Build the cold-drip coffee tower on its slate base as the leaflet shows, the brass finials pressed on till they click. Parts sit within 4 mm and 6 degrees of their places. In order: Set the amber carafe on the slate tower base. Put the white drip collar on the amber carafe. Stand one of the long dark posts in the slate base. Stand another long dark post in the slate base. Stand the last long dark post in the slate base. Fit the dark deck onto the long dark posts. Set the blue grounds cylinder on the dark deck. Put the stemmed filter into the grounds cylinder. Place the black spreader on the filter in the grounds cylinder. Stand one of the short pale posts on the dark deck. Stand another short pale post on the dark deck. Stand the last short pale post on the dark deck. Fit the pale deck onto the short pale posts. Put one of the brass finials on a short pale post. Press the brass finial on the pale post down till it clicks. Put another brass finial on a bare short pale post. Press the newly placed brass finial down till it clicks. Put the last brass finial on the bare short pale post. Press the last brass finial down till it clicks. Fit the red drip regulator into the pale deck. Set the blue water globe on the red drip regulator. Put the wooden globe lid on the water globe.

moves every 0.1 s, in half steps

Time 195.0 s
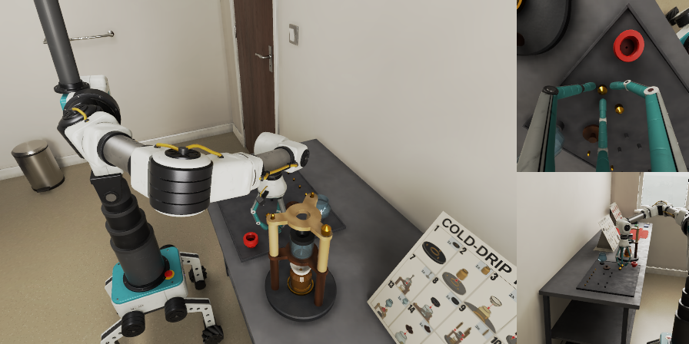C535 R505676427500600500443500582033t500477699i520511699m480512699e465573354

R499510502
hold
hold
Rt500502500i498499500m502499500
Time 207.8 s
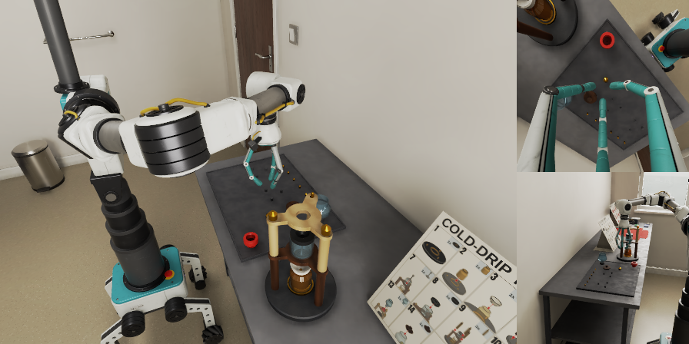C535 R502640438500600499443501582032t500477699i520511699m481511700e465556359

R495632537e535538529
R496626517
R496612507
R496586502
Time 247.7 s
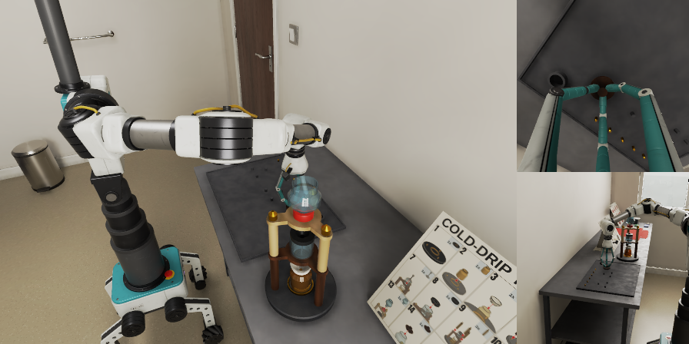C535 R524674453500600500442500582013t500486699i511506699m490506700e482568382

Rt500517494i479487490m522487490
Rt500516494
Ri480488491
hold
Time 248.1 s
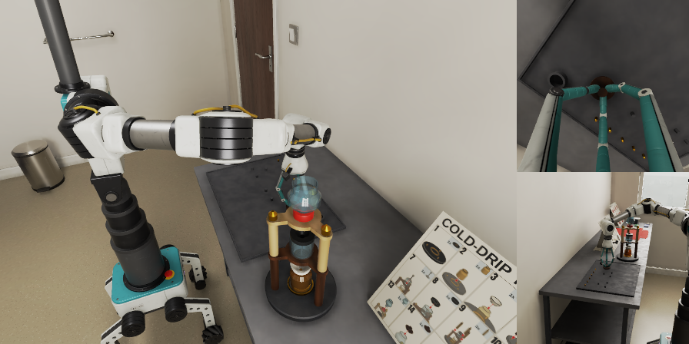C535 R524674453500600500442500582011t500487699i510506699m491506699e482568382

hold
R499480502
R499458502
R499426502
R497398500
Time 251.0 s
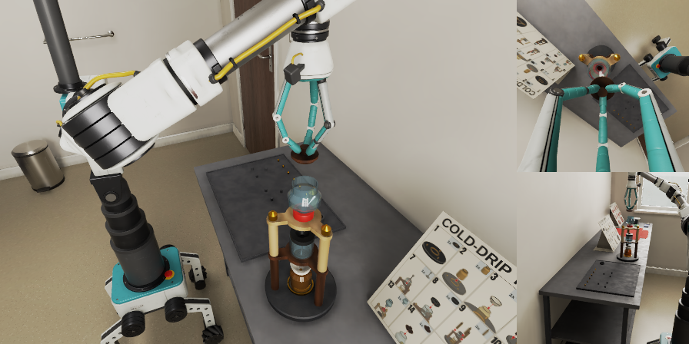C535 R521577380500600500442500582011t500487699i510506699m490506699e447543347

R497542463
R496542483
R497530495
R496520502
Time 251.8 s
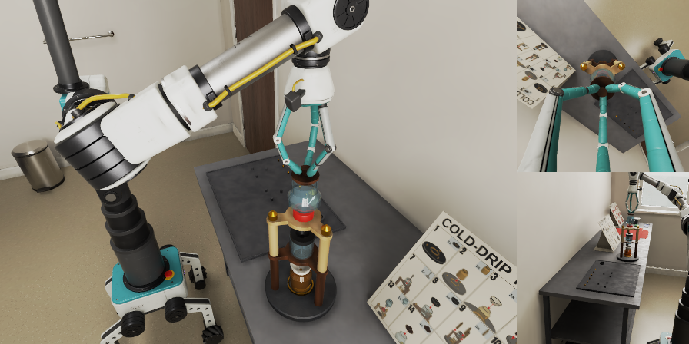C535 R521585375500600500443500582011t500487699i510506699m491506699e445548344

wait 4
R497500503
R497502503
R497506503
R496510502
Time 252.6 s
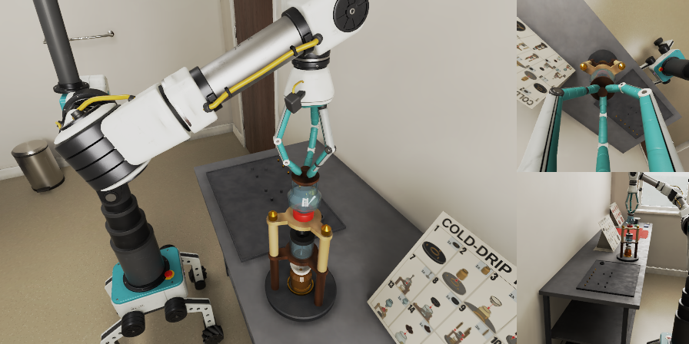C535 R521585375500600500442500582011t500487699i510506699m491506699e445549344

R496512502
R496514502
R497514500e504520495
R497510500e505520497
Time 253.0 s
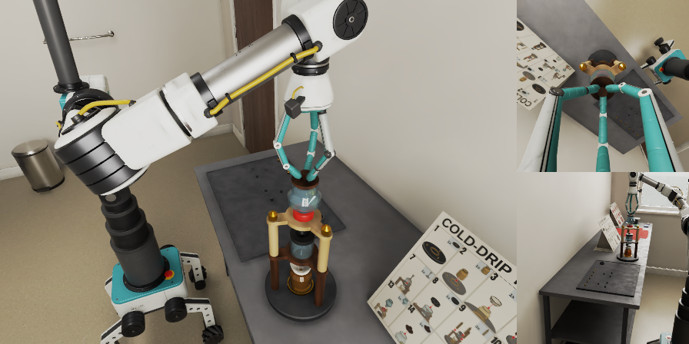C535 R521588375500600500442500582011t500487699i510506699m491506699e445550343

hold
hold
hold
hold
Rt500513496i480490492m520487490
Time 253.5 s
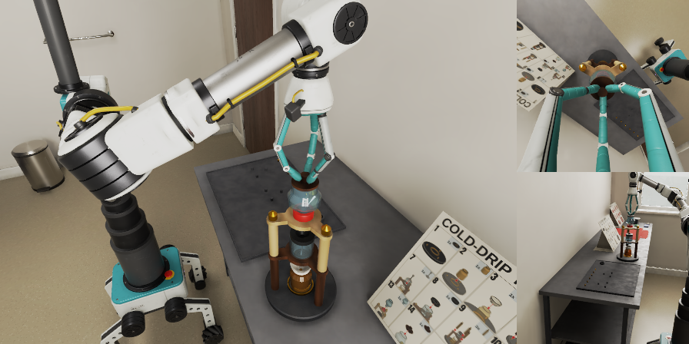C535 R521589375500600500443500582011t500487699i510506699m491506699e446552343

Rt500506498i490495497m510494496
Rt500499500i500500501m500500501
Ri501500500m499501500
Rt500499500i501501500
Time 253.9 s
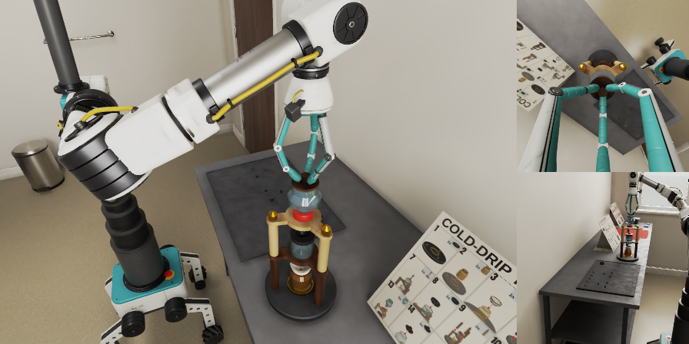C535 R521589375500600500443500582015t500485699i512507700m489507700e446552343

Rt500498500i501501499m499501499
Rt500497499i502501499m498501499
Rt500496500i504502500m495503500
Rm495502500
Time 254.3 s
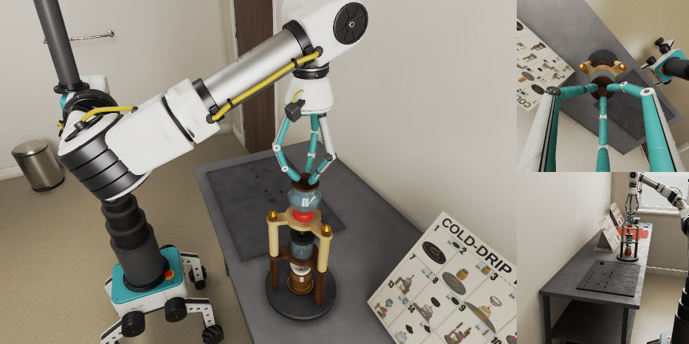C535 R521589375500600500443500582021t500482699i514508699m486509699e446552343

Rt500499501
Rt500499500i502501500
R496490502t500494500i506504500m494503500
R496476502t500488500i511506500m490506500
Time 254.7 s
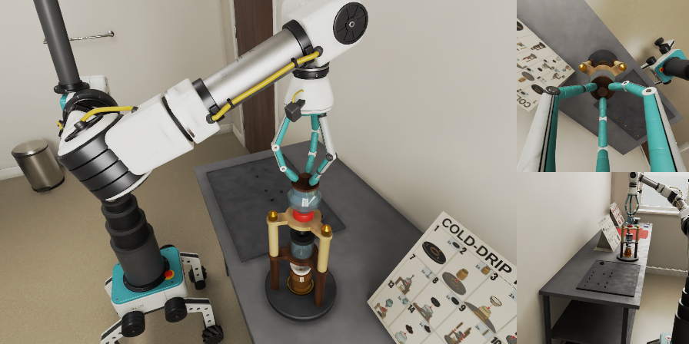C535 R521589375500600500443500582030t500478699i518511699m482511699e446552343

R494460513
R488450529
R480452559
R470462589e510470519
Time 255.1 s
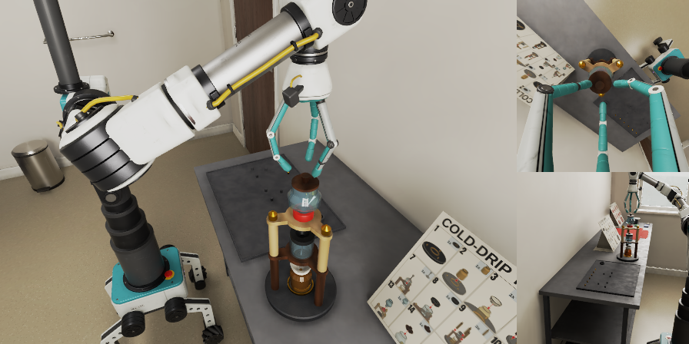C535 R520584377500600500443500582049t500468699i527516700m473516699e447549345

R462476614e512472520
R458488629e515474523
R455494635e518472528
R455498637
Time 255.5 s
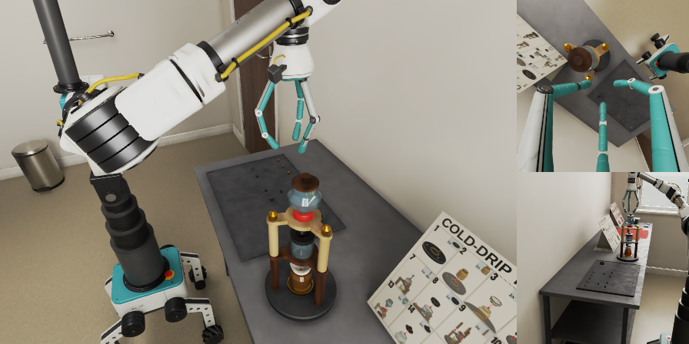C535 R514580396500600499442501582050t500468699i527516700m473516699e449544348

R455498635
R458498629
R464498608
R471498585
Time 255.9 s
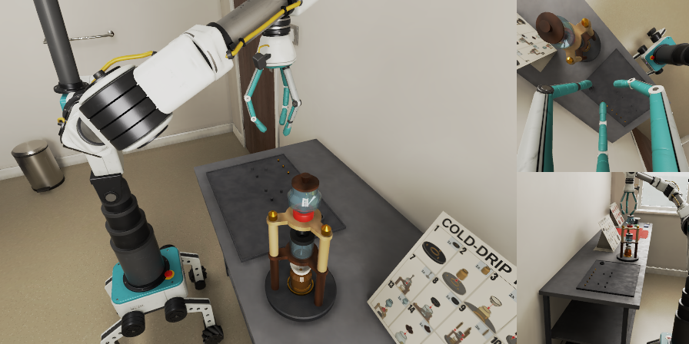C535 R509580414500600499442501582050t500468699i527516700m473516699e452539354

R479498556
R487498531
R493496515
hold
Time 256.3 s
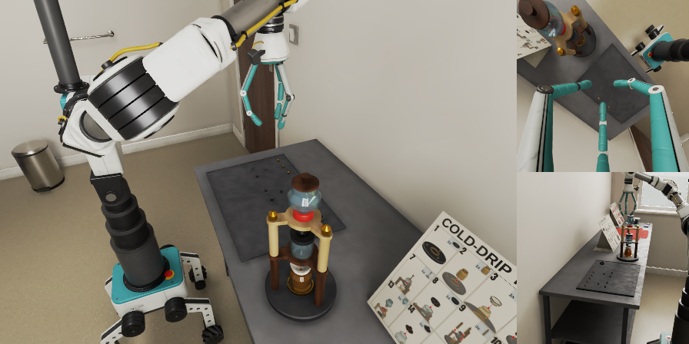C535 R506580423500600499443500582050t500468699i527516700m473516699e454537357

hold
R496498502
hold
hold
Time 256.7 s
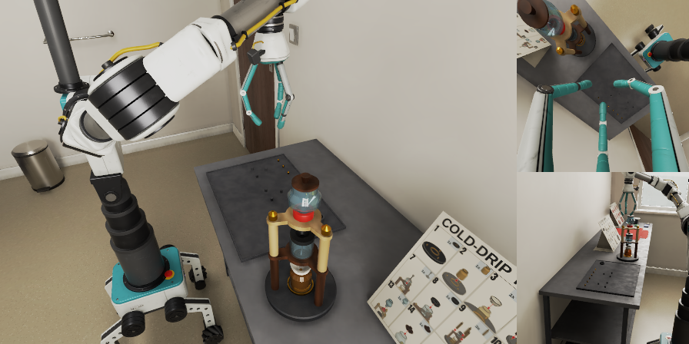C535 R506580423500600500442500582050t500468699i527516700m473516699e454537357

hold
hold
hold
hold
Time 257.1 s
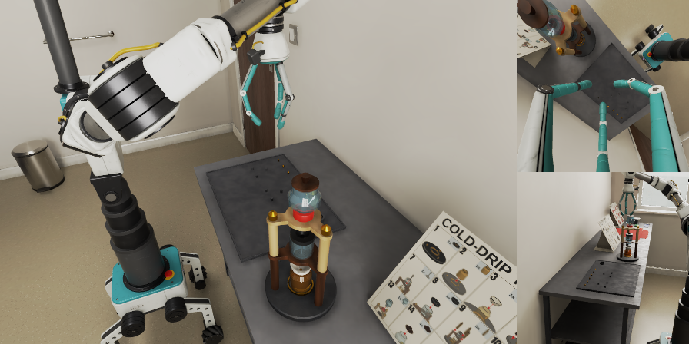C535 R506580423500600500442500582050t500468699i527516700m473516699e454537357

done
